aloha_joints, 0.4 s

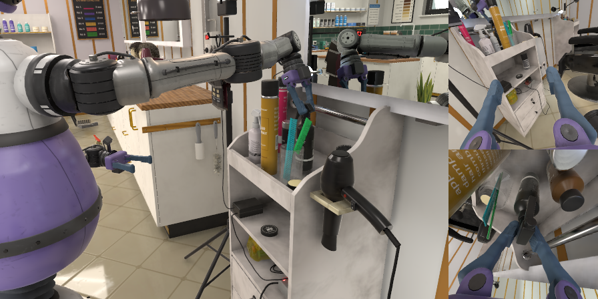R joints 98 49 -95 40 -111 107 -64, 536 -634 1019, -27 -34 -90, 78 -62 0, 17. L joints 26 7 -38 68 -67 67 -94, 455 -81 824, -14 -99 0, -99 14 0, 82. Torso joints 216. Camera -551 -704 1246, 91 28 -31, 29 -96 -3
[0.460, 0.119, -0.665, 1.188, -1.176, 1.163, -1.642, 0.82, 1.703, 0.853, -1.654, 0.706, -1.931, 1.859, -1.123, 0.17, 0.216]

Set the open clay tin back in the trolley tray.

[0.460, 0.119, -0.665, 1.188, -1.176, 1.164, -1.642, 0.82, 1.711, 0.947, -1.668, 0.759, -1.961, 1.775, -1.305, 0.07, 0.216]
